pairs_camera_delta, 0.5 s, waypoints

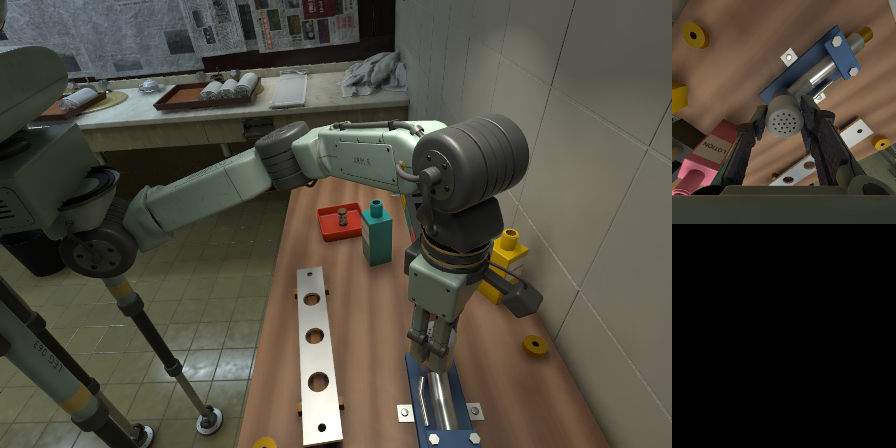R 129 144 444, 8 79 60, -66 49 -57, 41. Camera 482, -8 -80 -60

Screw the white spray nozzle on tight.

position x=-1 y=+0 z=+1 rotation rx=+0.2 ry=+1.9 rz=+1.4 grip=+15
